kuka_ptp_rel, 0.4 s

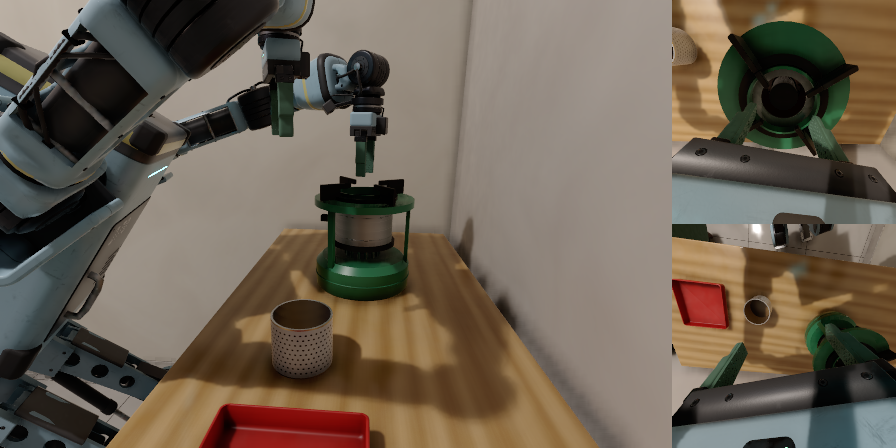R joints 159 38 -83 107 -54 107 -104, 402 -158 359, 0 0 -100, 0 100 0, 110. L joints 144 0 -91 49 -73 102 -161, 606 8 272, -1 -1 -100, 53 85 -1, 74. Torso joints 300. Base. Camera 334 -757 361, 25 93 -26, 97 -26 1

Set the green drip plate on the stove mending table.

R: PTP_REL {A1 0.12, A2 -0.04, A3 0.06, A4 -0.07, A5 0.08, A6 0.08, A7 0.03}
L: PTP_REL {A1 -2.37, A2 1.75, A3 -3.04, A4 5.16, A5 0.29, A6 -4.82, A7 2.85}
